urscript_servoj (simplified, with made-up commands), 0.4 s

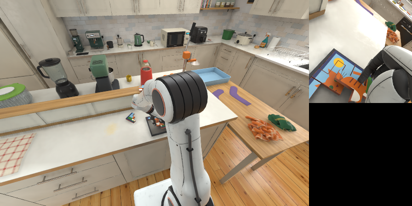R joints -8 18 117 -64 69 107, 545 -72 58, 1 -1 -100, 1 -100 1, 31, tips 22 30 176, 22 100 178, 9 64 89, -14 60 80, -31 60 72. Torso joints 582. Base. Head -17 41. Camera 22 132 742, 72 -22 -66, -30 -95 0
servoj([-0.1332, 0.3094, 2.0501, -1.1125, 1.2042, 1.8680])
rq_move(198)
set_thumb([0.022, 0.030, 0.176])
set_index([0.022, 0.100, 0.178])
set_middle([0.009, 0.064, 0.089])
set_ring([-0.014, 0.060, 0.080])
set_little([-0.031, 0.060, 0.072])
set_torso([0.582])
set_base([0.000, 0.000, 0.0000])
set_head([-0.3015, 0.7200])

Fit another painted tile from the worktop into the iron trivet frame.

servoj([-0.1109, 0.3082, 2.0753, -1.1154, 1.1899, 1.8852])
rq_move(226)
set_thumb([0.024, 0.056, 0.170])
set_index([0.025, 0.076, 0.172])
set_ring([-0.015, 0.060, 0.080])
set_base([0.000, 0.000, -0.0001])
set_head([-0.3033, 0.7194])
